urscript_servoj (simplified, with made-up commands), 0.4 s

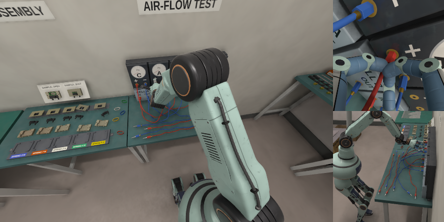R joints -20 37 105 33 -45 34, 666 163 163, 94 -4 -35, 17 -81 56, 0, tips 0 -10 133, 0 0 127, -8 6 134. Torso joints 254. Base. Head -10 54. Camera 43 197 693, 58 -10 -81, -17 -98 0
servoj([-0.3574, 0.6469, 1.8400, 0.5707, -0.7826, 0.6000])
rq_move(255)
set_thumb([0.000, -0.010, 0.133])
set_index([0.000, 0.000, 0.127])
set_middle([-0.008, 0.006, 0.134])
set_torso([0.254])
set_base([0.000, 0.000, 0.0000])
set_head([-0.1746, 0.9426])

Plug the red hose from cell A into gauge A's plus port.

servoj([-0.3614, 0.6371, 1.8730, 0.5589, -0.8151, 0.6191])
set_thumb([0.000, -0.002, 0.128])
set_index([-0.002, -0.001, 0.127])
set_middle([0.002, -0.001, 0.126])
set_base([0.000, 0.000, -0.0001])
set_head([-0.1769, 0.9402])
